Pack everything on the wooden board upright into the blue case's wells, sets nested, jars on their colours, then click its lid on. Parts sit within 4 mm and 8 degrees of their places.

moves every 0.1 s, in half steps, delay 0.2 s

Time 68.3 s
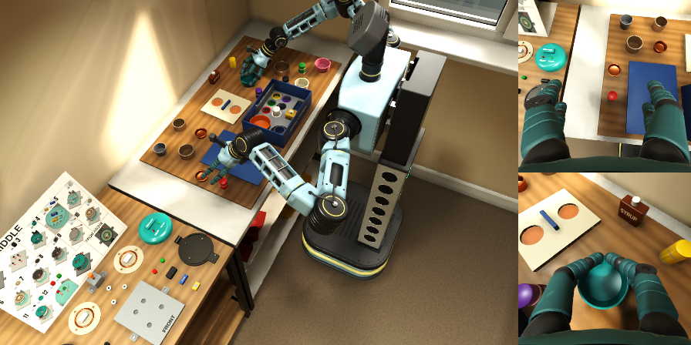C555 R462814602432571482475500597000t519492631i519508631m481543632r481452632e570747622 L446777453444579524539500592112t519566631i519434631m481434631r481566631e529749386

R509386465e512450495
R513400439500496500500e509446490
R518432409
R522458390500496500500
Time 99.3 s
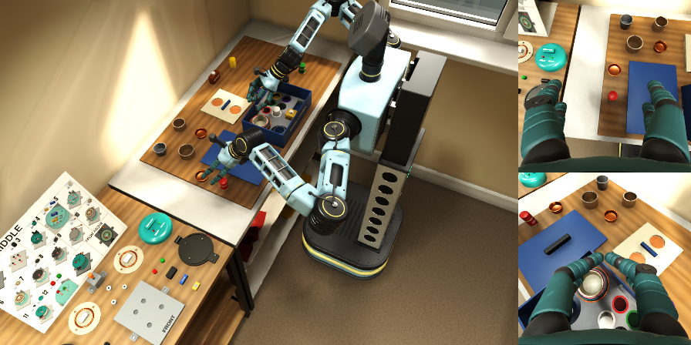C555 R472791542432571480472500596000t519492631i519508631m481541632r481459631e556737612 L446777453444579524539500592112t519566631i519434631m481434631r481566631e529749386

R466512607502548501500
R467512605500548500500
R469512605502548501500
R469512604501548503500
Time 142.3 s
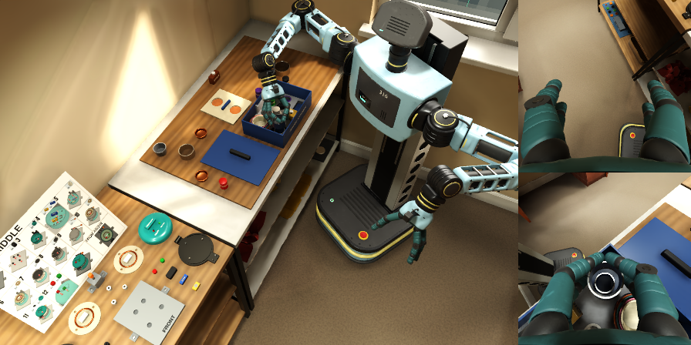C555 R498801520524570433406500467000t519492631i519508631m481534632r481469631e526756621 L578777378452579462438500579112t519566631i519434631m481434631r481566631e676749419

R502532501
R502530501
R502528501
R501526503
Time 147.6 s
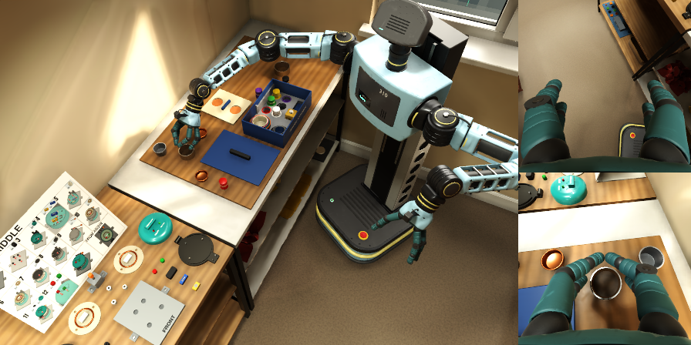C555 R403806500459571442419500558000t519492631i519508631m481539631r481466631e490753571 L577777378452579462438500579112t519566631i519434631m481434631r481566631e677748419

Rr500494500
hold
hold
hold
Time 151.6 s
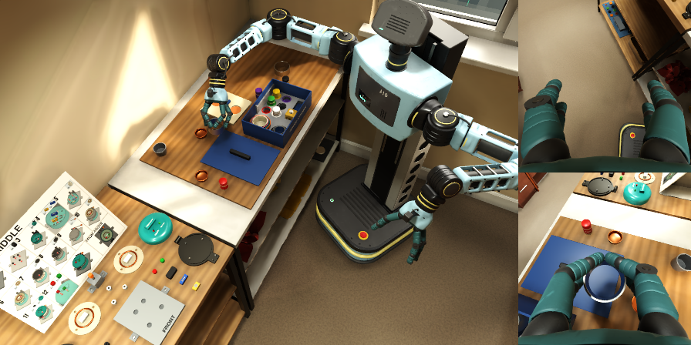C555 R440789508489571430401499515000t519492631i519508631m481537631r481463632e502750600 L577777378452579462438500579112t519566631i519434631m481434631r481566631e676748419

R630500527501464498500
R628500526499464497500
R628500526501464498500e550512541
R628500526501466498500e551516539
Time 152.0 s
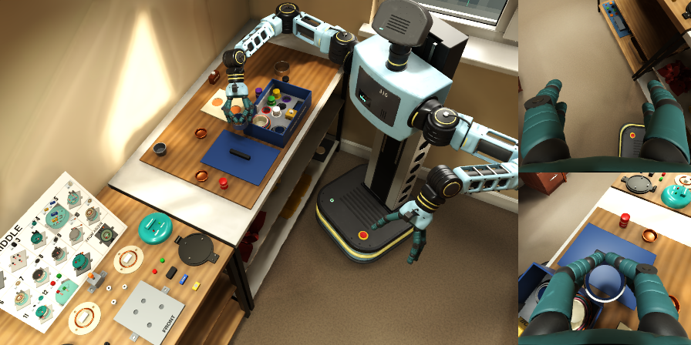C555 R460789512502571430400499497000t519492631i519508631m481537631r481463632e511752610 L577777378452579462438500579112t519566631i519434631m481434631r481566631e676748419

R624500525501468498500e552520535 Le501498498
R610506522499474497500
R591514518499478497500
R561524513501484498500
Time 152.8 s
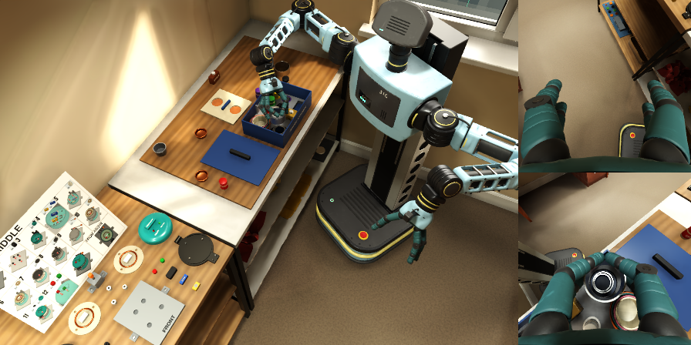C555 R497793520524571434406499465000t519492631i519508631m481537631r481463632e525756621 L578777378452579462438500579112t519566631i519434631m481434631r481566631e676748419

hold
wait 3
R502514501500498500500
R502528501
R501548503
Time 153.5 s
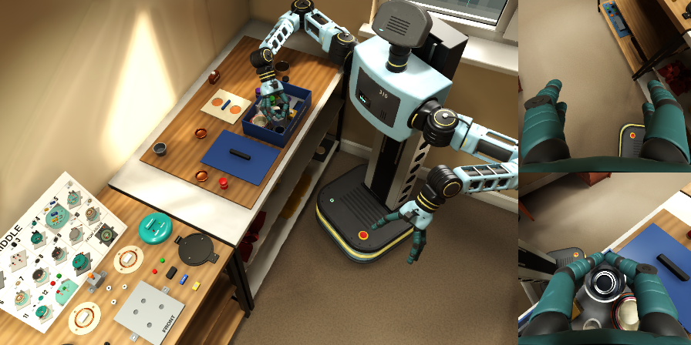C555 R498794520526571434407500464000t519492631i519508631m481537631r481463632e525756620 L577777378452579462438500579112t519566631i519434631m481434631r481566631e676748419

R501560503
R501560503
R501552503500500500500
R501540503
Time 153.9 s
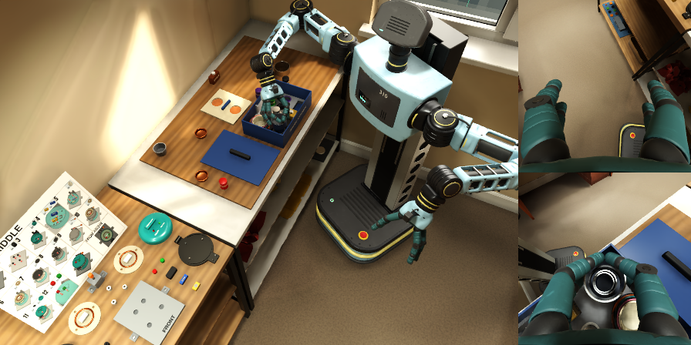C555 R498801520526571434407500463000t519492631i519508631m481537631r481463632e524755620 L577777378452579462438500579112t519566631i519434631m481434631r481566631e676748419

R502532501
R502530501
R502528501
R501526503
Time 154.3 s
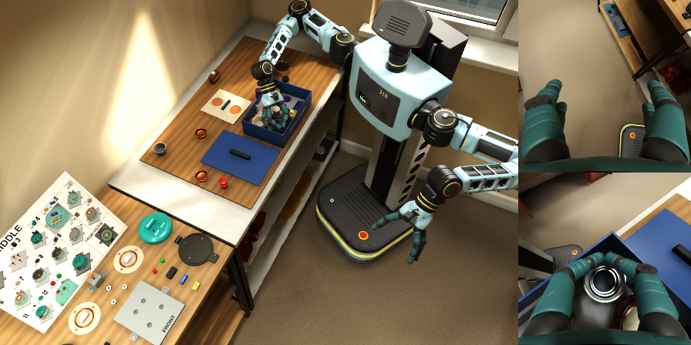C555 R498809520527571434407500463000t519492631i519508631m481537631r481463632e523756620 L577777378452579462438500579112t519566631i519434631m481434631r481566631e676748419

R501522503
hold
hold
R502500501
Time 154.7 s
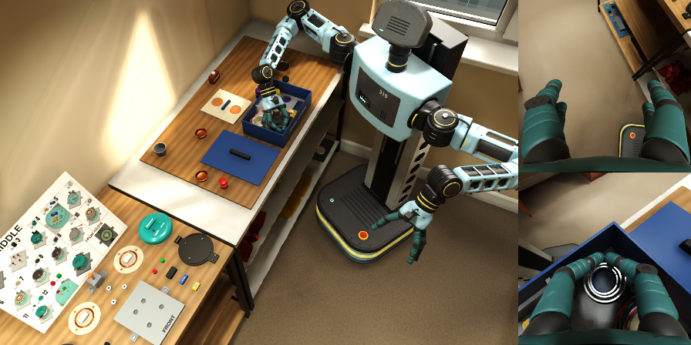C555 R498814520527571434407500463000t519492631i519508631m481537631r481463632e522756619 L577777378452579462438500579112t519566631i519434631m481434631r481566631e676748419

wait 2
Rm500505500r500495500
Rm500507500r500493500
Rm500507500r500493500
Rm500503500r500497500
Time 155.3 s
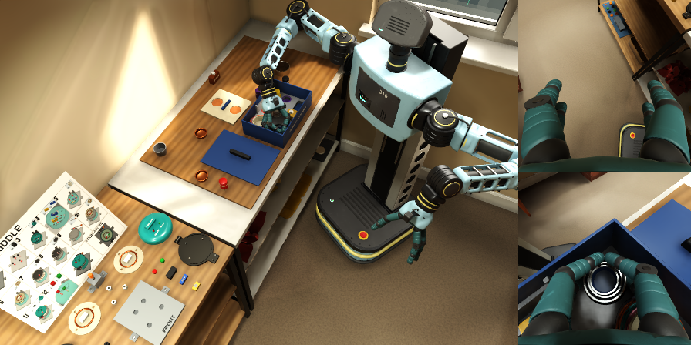C555 R498815520526571434407500463000t519492631i519508631m481538631r481462632e522756619 L577777378452579462438500579112t519566631i519434631m481434631r481566631e676748419

Rm500499500r500501500
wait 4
R502496501 L502496501
R502484501e500488500 L502484501e500488500
R502468501r500501499e502474501 L502468501e499474497
R501450503e502460501 L501450503e499460497
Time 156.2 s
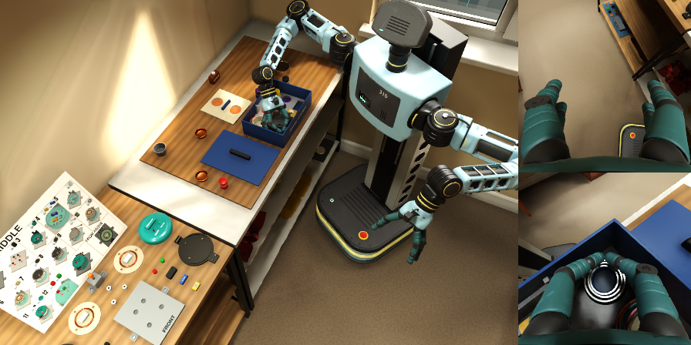C555 R498815520526571435407500463000t519492631i519508631m481542632r481458632e522756619 L578777378452579462438500579112t519566631i519434631m481434631r481566631e676748419

R501442503e502452501 L501442503e499452497
R501442503e502450501 L501442503e499448497
R502444501e500448500 L502444501e500446500
R500448500e498446499 L502448501e500446500
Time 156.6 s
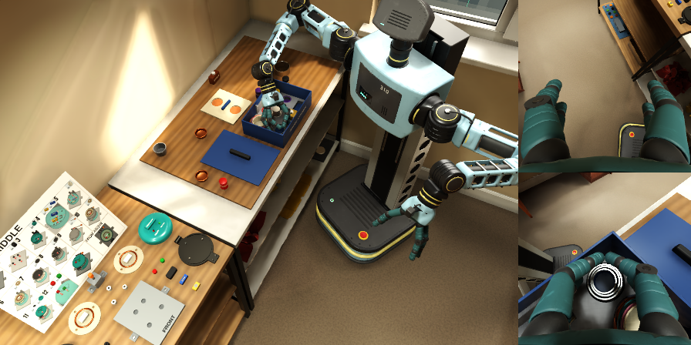C555 R498808520526571434407500463000t519492631i519508631m481542632r481459631e523750619 L578769378452579462438500579112t519566631i519434631m481434631r481566631e676743419

R502448501e498444499 L502446501e500446500
R502446501e500444500 L501446503e500446500
R502446501e500444500 L501446503e500444500
R501456503e496444499 L501456503e501444503
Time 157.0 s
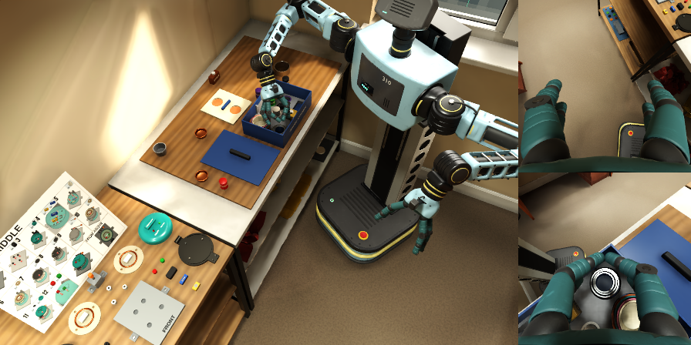C555 R498798520526571435407500463000t519492631i519508631m481542632r481459631e522741619 L578760378452579462438500579112t519566631i519434631m481434631r481566631e676733418

R501472503e496460499 L502472501e501458503
hold
hold
hold
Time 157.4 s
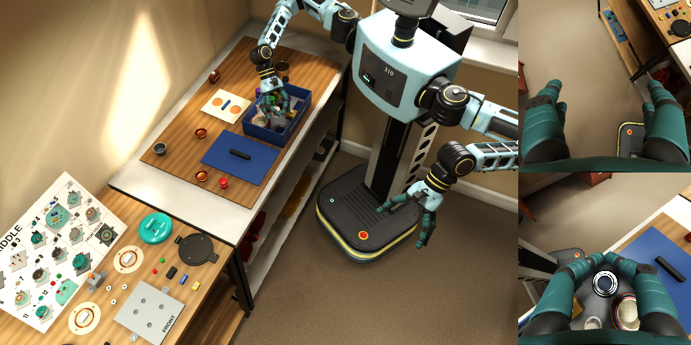C555 R498790520527571435407500463000t519492631i519508631m481542632r481459631e522731619 L577752378452579462438500579112t519566631i519434631m481434631r481566631e676724419

B499499500
B490495497
B477490492
B468486489
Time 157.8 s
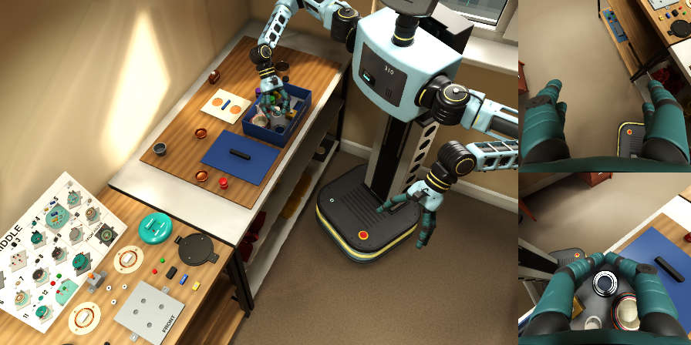C555 R498790520526571435407500463000t519492631i519508631m481542632r481459631e522731619 L577752378452579462438500579112t519566631i519434631m481434631r481566631e676723419

B469486490
B480491494
hold
R490504484
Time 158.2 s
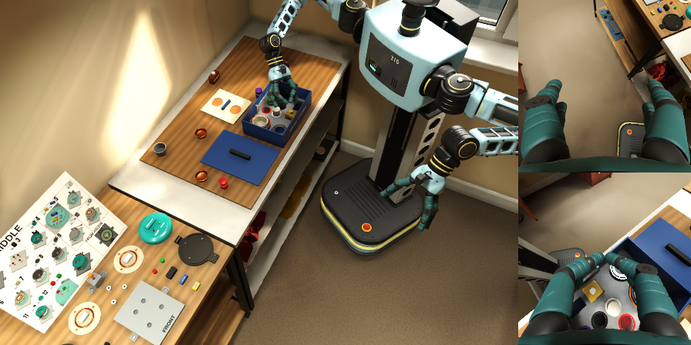C555 R506789536524571433406500465000t519492631i519508631m481542632r481459631e532731632 L582750392450578463440500580112t519566631i519434631m481434631r481566631e681723428

hold
hold
hold
hold
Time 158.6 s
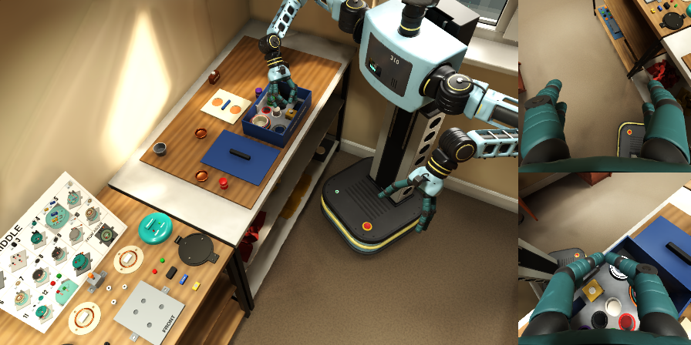C555 R505790534525571434406501465000t519492631i519508631m481542632r481459631e532731633 L580752389451579464440500580112t519566631i519434631m481434631r481566631e681723428

hold
hold
hold
hold
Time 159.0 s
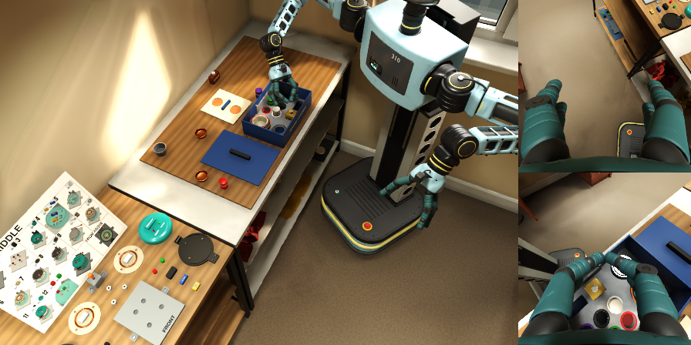C555 R506790535524571434406500466000t519492631i519508631m481542632r481459631e533731633 L581751391451579463440500580112t519566631i519434631m481434631r481566631e681723429

hold
R498500506t500497500i500503500m500495500r500503501
R480502523505506504500t500483500i500517500m500483500r500516500
R454504544508514507500i500516500
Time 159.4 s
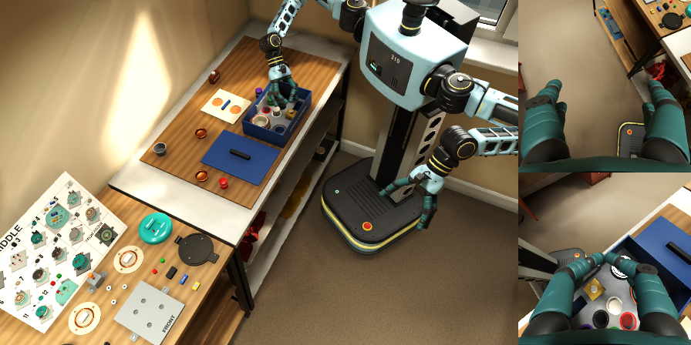C555 R505790535524571434406500465000t519492631i519508631m481542632r481459631e533731633 L581752391451579464440500580112t519566631i519434631m481434631r481566631e681723429

R433506567515522511500
R418508581519526512500
R411508589523530514500
R408508591525532512500
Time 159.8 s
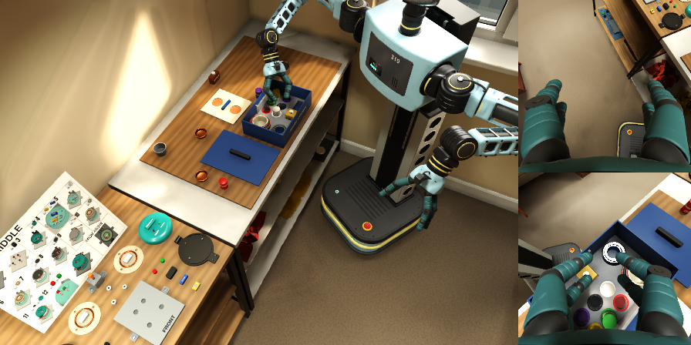C555 R497791543516575436404498474031t519476631i519523631m481527632r481474631e535730634 L581752391451579464440500580112t519566631i519434631m481434631r481566631e681723429

R409508589527534513500
R410508587527536513500
R410508585530536512500e495500496
R411508583530536512500e488504492
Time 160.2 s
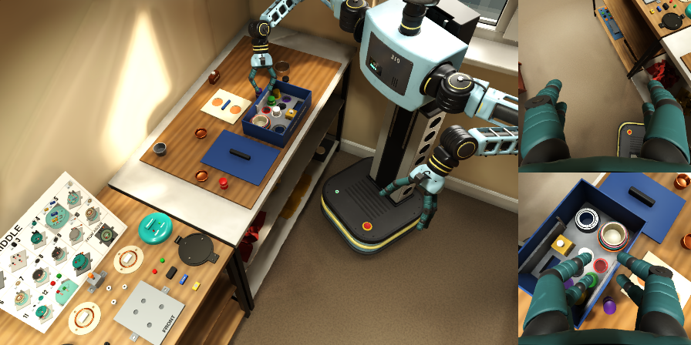C555 R482793557501584445401494489033t519475631i519525631m481526632r481475631e538730636 L581751391451579464440500580112t519566631i519434631m481434631r481566631e681723429

R411508583531534510500
R411508583531536508500
R411508583532536506500
R411508583532536506500
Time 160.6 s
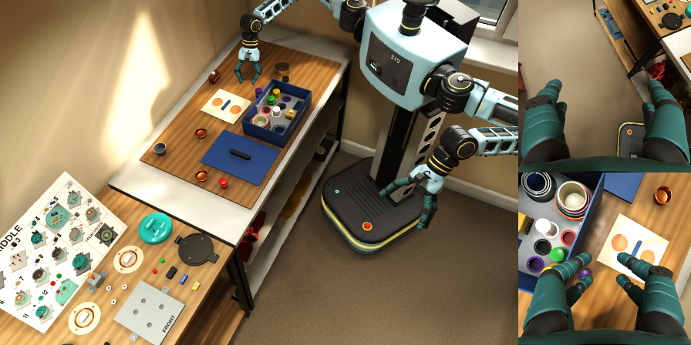C555 R464795573484592464401488511033t519475631i519525631m481525632r481475631e536730635 L581751391451579464440500580112t519566631i519434631m481434631r481566631e681723429

R408508584530536503500
R408510586530534503500
R408510586531534501500
R411514583529532501500
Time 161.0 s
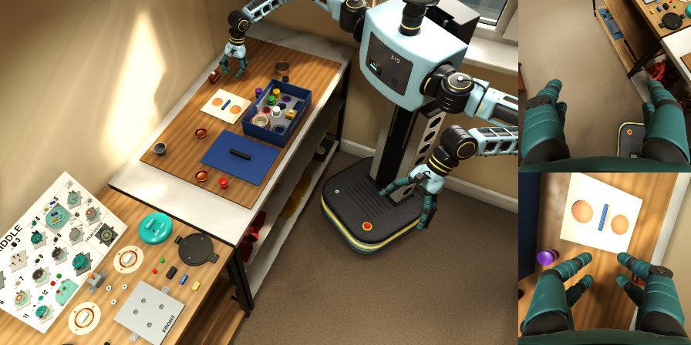C555 R448796589478596485406483529033t519475631i519525631m481525632r481475631e529729631 L581751391451579464440500580112t519566631i519434631m481434631r481566631e681723429

R424530568525528500500
R442544551521522500500
R467548531516516501500
R484540516512512502500
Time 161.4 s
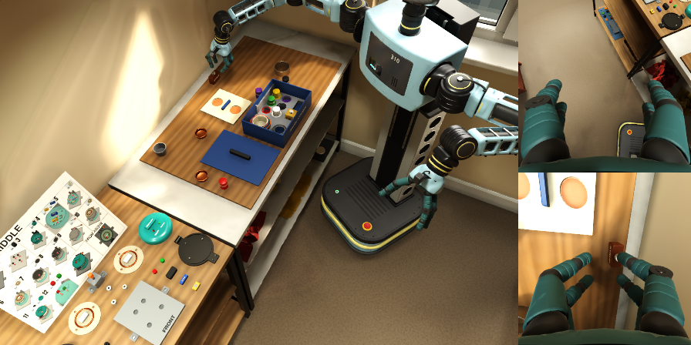C555 R433800602478597504412478542033t519475631i519525631m481525632r481475631e519730622 L581751391451579464440500580112t519566631i519434631m481434631r481566631e681723429

R496524505
hold
R502502501
R502500501500500500500
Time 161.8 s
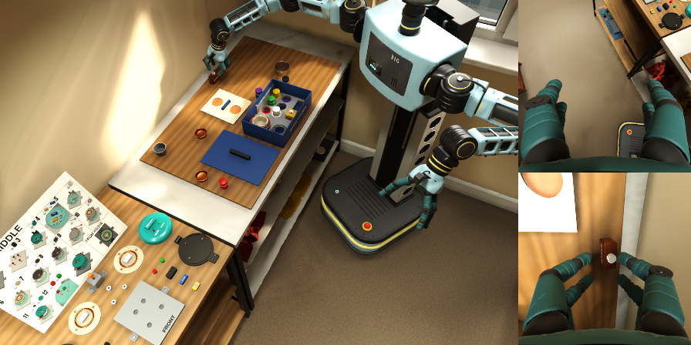C555 R430807606478597512415475547033t519475631i519525631m481525632r481475631e514732617 L581751391451579464440500580112t519566631i519434631m481434631r481566631e681723429

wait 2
Rt500506500i500506500m500505500r500503501
Rt500505501i500507501m500507501r500504500
Rt500505501i500507501m500507501r500504500
Rt500506500i500507501m500507501r500505500
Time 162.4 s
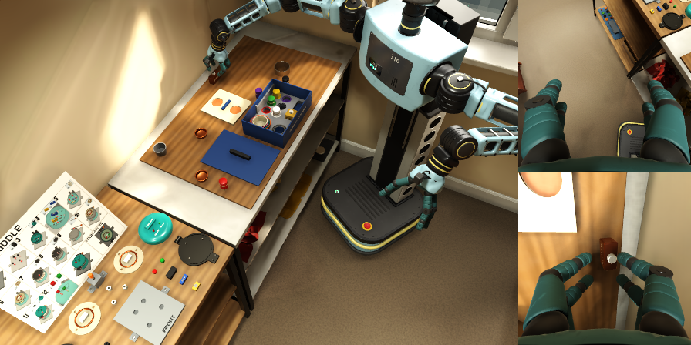C555 R430807606478597512415475547033t519477631i519526631m481526632r481475631e513732616 L581751391451579464440500580112t519566631i519434631m481434631r481566631e681723429

Rt500507499i500507500m500507500
Rt500508498i500507500m500507500r500505499
Rt500508499i500507500m500506500r500505499
Rt500507499i500507500m500506500r500505499
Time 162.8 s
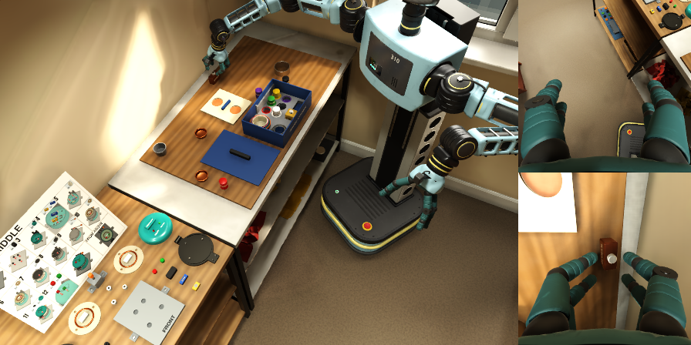C555 R430807606478597512415475547033t519484632i519534632m481535633r481481631e513732616 L581751391451579464440500580112t519566631i519434631m481434631r481566631e681723429

Rt500507499i500507500m500505500r500504500
Ri500506499m500505499r500504499
Ri500505499m500504499r500505499
Rm500504499r500505499
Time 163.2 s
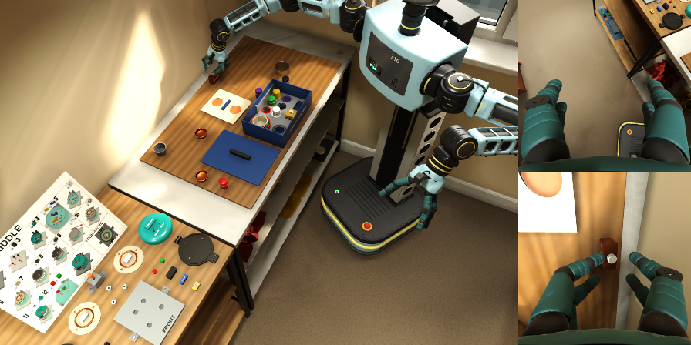C555 R430807606478597512415475547032t519494630i519542632m481541633r481486630e513732616 L581751391451579464440500580112t519566631i519434631m481434631r481566631e681723429

Rm500503499r500504499
R501502498r500505499
R501518498r500505499
R501538496500502500500r500505499e486502483
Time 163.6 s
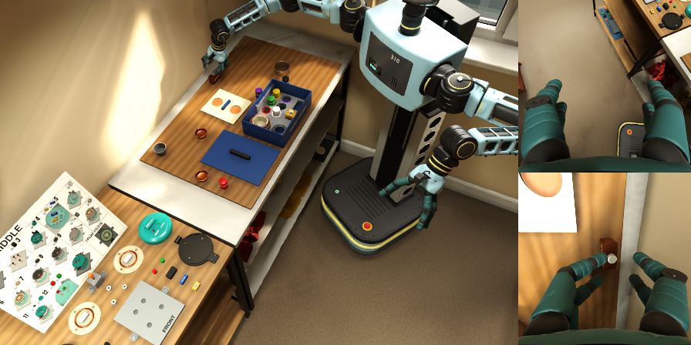C555 R430807606478597512415475547034t519496630i519547631m481546632r481491629e513732616 L581751391451579464440500580112t519566631i519434631m481434631r481566631e681723429

R501548496e487508481
R501546498
R503540499
R502532501
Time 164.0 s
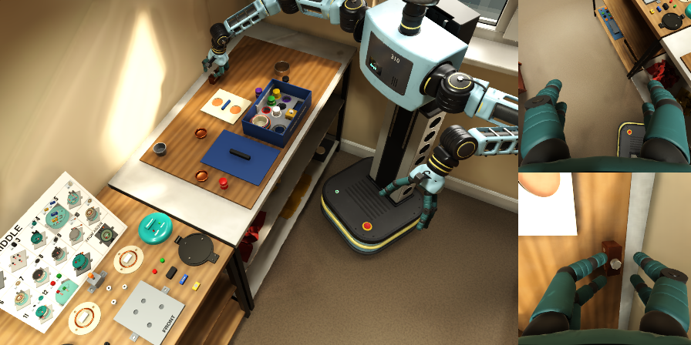C555 R430813605478597512415475547034t519496630i519547631m481547631r481496628e512733614 L581751391451579464440500580112t519566631i519434631m481434631r481566631e681723429

R504520501
hold
hold
R502498501
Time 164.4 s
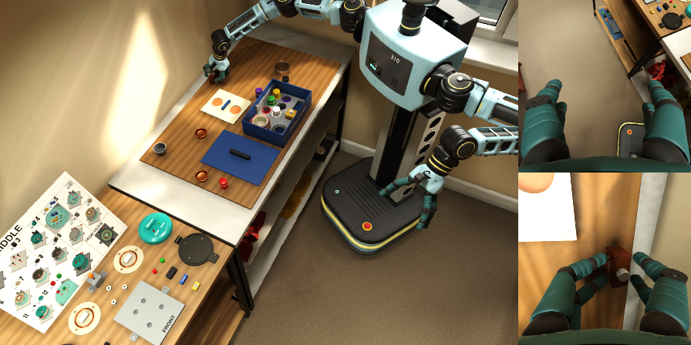C555 R430819605478597512415475547034t519496630i519547631m481547631r481497628e511735612 L581751391451579464440500580112t519566631i519434631m481434631r481566631e681723429

hold
Rt500506496i500492500m500493500r500505497
Rm500492500r500506496
Ri500492500m500492500r500506497
Rt500502499i500493500m500492500r500504497
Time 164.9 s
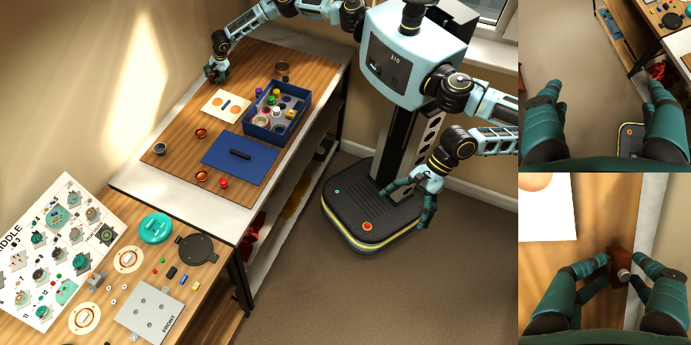C555 R430819605478597512416475547028t519499628i519544631m481544631r481499627e511735612 L581751391451579464440500580112t519566631i519434631m481434631r481566631e681723429

Rt500503499i500492500m500492500r500505497
Rt500504498
Rt500505497r500505497
Rt500506496
Rt500507496
Rt500507496
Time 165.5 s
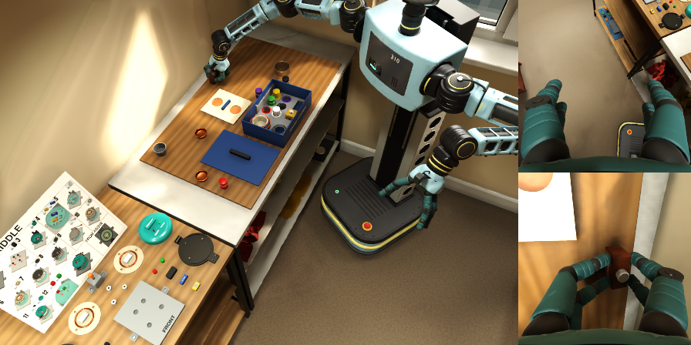C555 R430819605478597512416475547022t519501626i519540631m481540631r481501625e511735612 L581751391451579464440500580112t519566631i519434631m481434631r481566631e681723429

hold
hold
R502474501500508500500
R502450501500518500500
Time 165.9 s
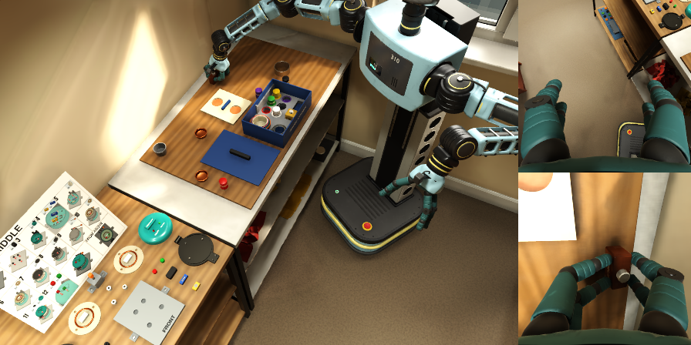C555 R430819605478597512415475547021t519503625i519541631m481540631r481502625e511735612 L581751391451579464440500580112t519566631i519434631m481434631r481566631e681723429

R501430498499532502500
R503424497501540503500
R506426495501546503500
R510430495501548503500
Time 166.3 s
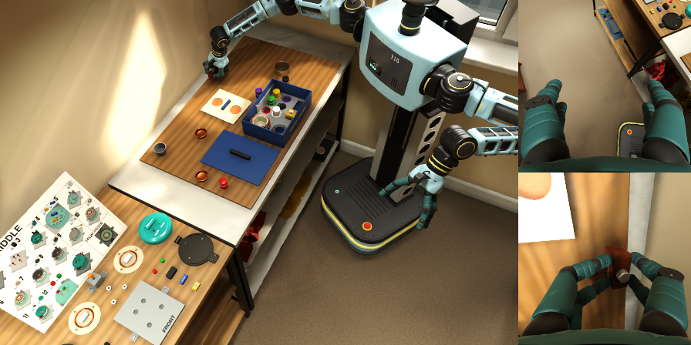C555 R430813605479597514420475555021t519503625i519541631m481540631r481502625e511733613 L581751391451579464440500580112t519566631i519434631m481434631r481566631e681723429

R516434490501548503500
R523440488501548503500
R533448483501548503500
R540458479502548501500
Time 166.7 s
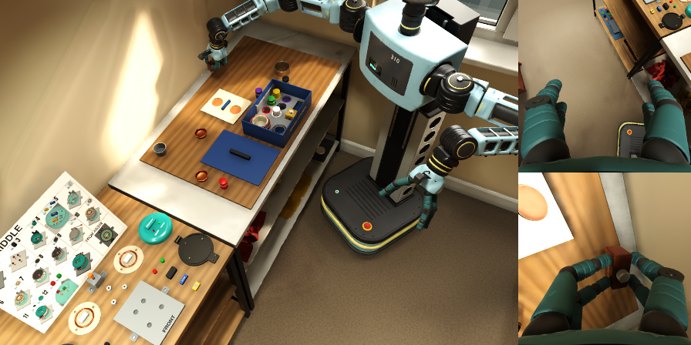C555 R431800604482596520439473575021t519503625i519541631m481540631r481502625e512730615 L581751391451579464440500580112t519566631i519434631m481434631r481566631e681723429

R546468475502546501500
R549476471500546500500
R551486472500548500500
R551492472502548501500
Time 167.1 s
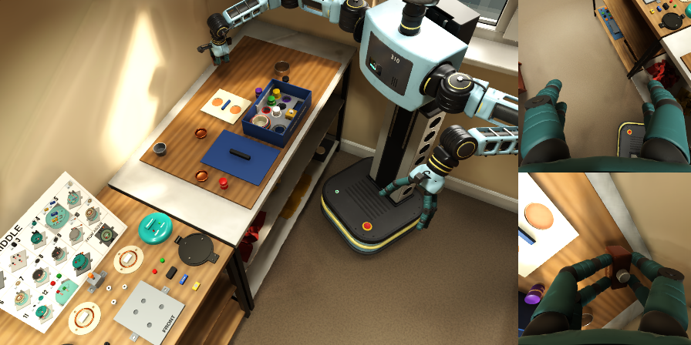C555 R437793601488596525464472589021t519503625i519541631m481540631r481502625e514728617 L581751391451579464440500580112t519566631i519434631m481434631r481566631e681723429

R551496472502548501500
R551498470502548501500
R551500472502548501500
R551500472502548501500
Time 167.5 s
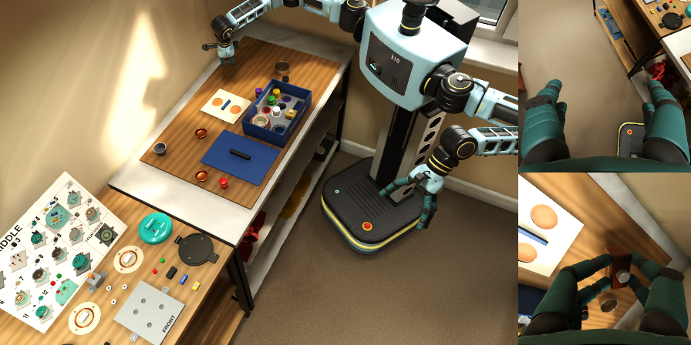C555 R446791596494596529491471595021t519503625i519541631m481540631r481502625e515728618 L581751391451579464440500580112t519566631i519434631m481434631r481566631e681723429

R550500474500546500500
R550500474501546498500
R550500474503548499500
R548500473503548499500
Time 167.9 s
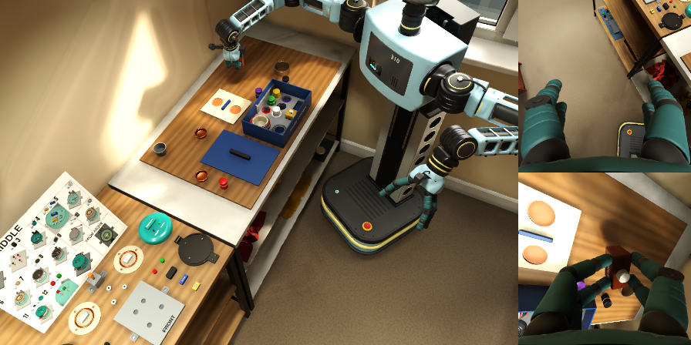C555 R454791591502595530519470594021t519503625i519541631m481540631r481502625e515728619 L581751391451579464440500580112t519566631i519434631m481434631r481566631e681723429

R548498473502548501500
R548498473500548500500
R550498476503548499500e501494503
R550498476503548499500 Le500498500
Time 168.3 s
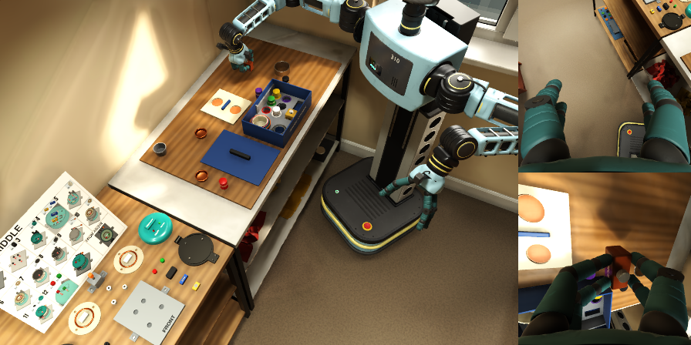C555 R463791586511595529545469584021t519503625i519541631m481540631r481502625e515729619 L581751391451579464440500580112t519566631i519434631m481434631r481566631e681723429

R550498476503548499500
R548500473501546498500
R548498473501546498500
R550500474501548498500
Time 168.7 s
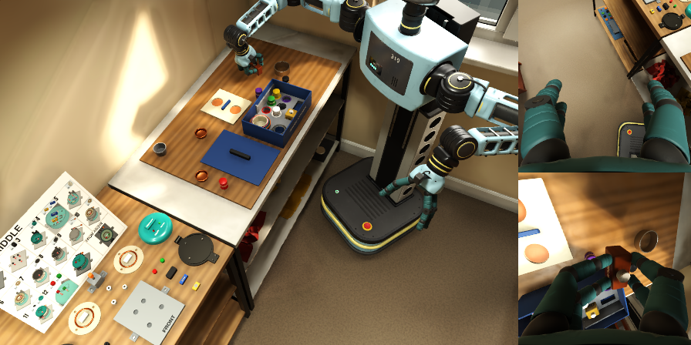C555 R472791582519595526567468567021t519503625i519541631m481540631r481502625e516729620 L581752391451579464440500580112t519566631i519434631m481434631r481566631e681723429

R550498476503548499500
R550498474501548498500
R550498474501548498500
R552500475501548498500
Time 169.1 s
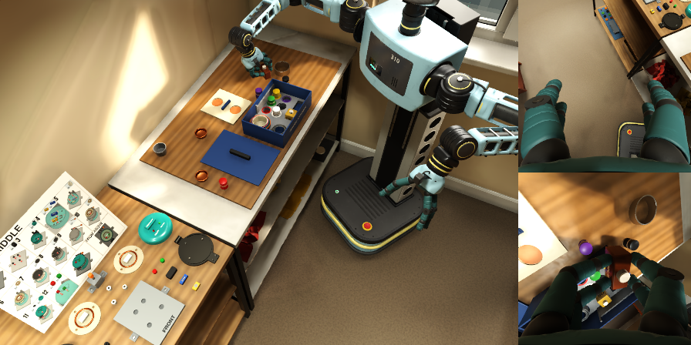C555 R480791577526594521583467545021t519503625i519541631m481540631r481502625e518729621 L581752391451579464440500580112t519566631i519434631m481434631r481566631e681723429

R552500475501548496500
R555498473501548496500
R555498473501546498500
R555498471501546498500
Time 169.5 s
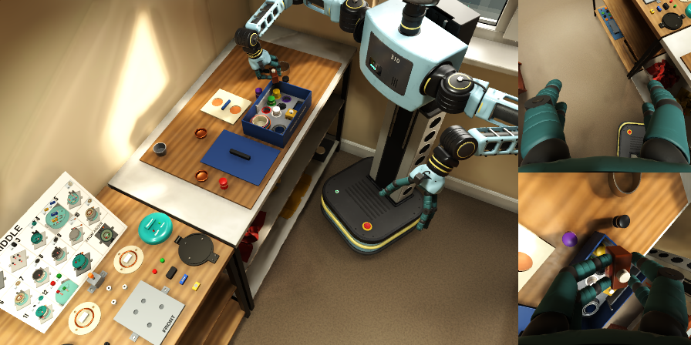C555 R489791572532594513592466519021t519503625i519541631m481540631r481502625e520729624 L581752391451579464440500580112t519566631i519434631m481434631r481566631e681723429

R557500472501548498500
R558500470501548496500
R560498471499548496500
R560500469499546497500
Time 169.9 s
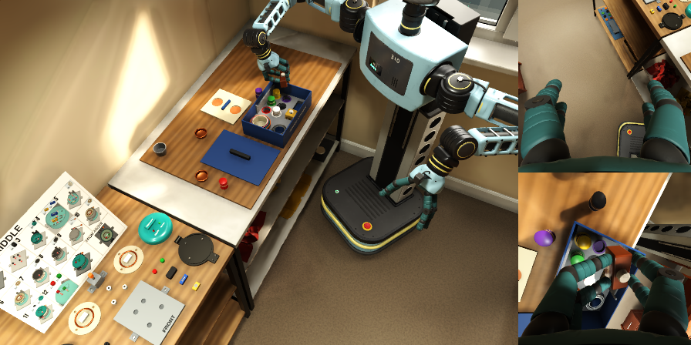C555 R499791567535594504594466492021t519503625i519541631m481540631r481502625e523729627 L581751391451579464440500580112t519566631i519434631m481434631r481566631e681723429

R555510473499544497500
R547520477499540497500
R530524486499530497500
R516524495499520497500
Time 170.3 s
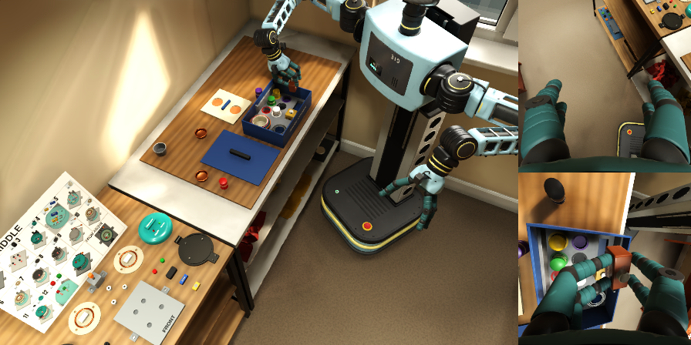C555 R509791561536593494587464466021t519503625i519541631m481540631r481502625e527729630 L581752391451579464440500580112t519566631i519434631m481434631r481566631e681723429

R506516500500510500500
R502508501500506500500
hold
hold
